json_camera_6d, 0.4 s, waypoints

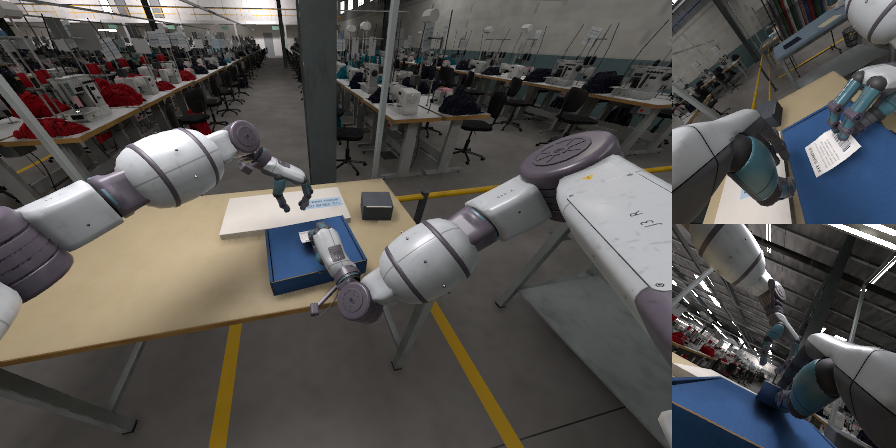R -63 48 680, -36 -9 93, -16 -98 -16, 0, tips 22 49 152, 29 66 154, 6 65 153. L -137 -61 739, 0 78 63, -93 23 -28, 30, tips 21 -32 153, 30 -83 155, 6 -84 154. Base. Camera 579, 0 -77 -63
{"right": {"position": [-0.063, 0.048, 0.680], "rotation": [-0.918, 0.202, -0.342, -0.156, -0.975, -0.155], "gripper": 0.000, "thumb": [0.022, 0.049, 0.152], "index": [0.029, 0.066, 0.154], "middle": [0.006, 0.065, 0.153]}, "left": {"position": [-0.137, -0.061, 0.739], "rotation": [0.366, 0.587, -0.722, -0.931, 0.233, -0.283], "gripper": 0.030, "thumb": [0.021, -0.032, 0.153], "index": [0.030, -0.083, 0.155], "middle": [0.006, -0.084, 0.154]}, "base": [0.000, 0.000, 0.000]}

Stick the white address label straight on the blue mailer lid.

{"right": {"position": [-0.062, 0.057, 0.683], "rotation": [-0.919, 0.197, -0.342, -0.169, -0.979, -0.110], "gripper": 0.000, "thumb": [0.022, 0.056, 0.150], "index": [0.029, 0.061, 0.152], "middle": [0.006, 0.063, 0.153]}, "left": {"position": [-0.136, -0.061, 0.740], "rotation": [0.366, 0.587, -0.722, -0.931, 0.233, -0.283], "gripper": 0.030, "thumb": [0.022, -0.032, 0.153], "index": [0.030, -0.083, 0.155], "middle": [0.005, -0.083, 0.154]}, "base": [0.001, 0.000, 0.000]}
